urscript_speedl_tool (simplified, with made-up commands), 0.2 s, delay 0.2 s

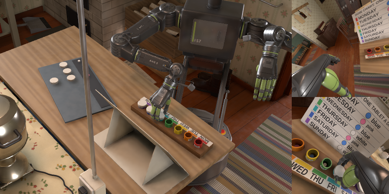R 117 1209 1226, 0 100 -1, -70 0 -72, 34, tips 15 23 124, 23 70 125, 5 73 124, -10 43 56, -22 42 50. L 494 977 1164, 0 100 0, 26 0 96, 96, tips 15 12 123, 21 -106 124, 4 -106 125, -13 -107 122, -28 -104 102. Base. Camera 1262, 3 67 74, 100 -4 0

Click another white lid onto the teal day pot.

right: speedl(in_tool([0.001, 0.002, -0.021, 0.00, 0.00, 0.00]), a=5)
right: rq_move(172)
right: set_thumb([-0.017, -0.140, 0.045])
right: set_index([0.007, 0.057, 0.014])
right: set_middle([0.000, 0.074, 0.024])
right: set_ring([0.000, 0.000, 0.000])
right: set_little([0.000, 0.000, 0.000])
left: speedl(in_tool([0.001, -0.002, 0.001, 0.00, 0.00, 0.00]), a=5)
left: rq_move(0)
left: set_thumb([0.000, 0.000, 0.000])
left: set_index([0.000, 0.000, 0.000])
left: set_middle([0.000, 0.000, 0.000])
left: set_ring([0.000, 0.000, 0.000])
left: set_little([0.000, 0.000, 0.000])
set_base([0.000, 0.000, 0.00])
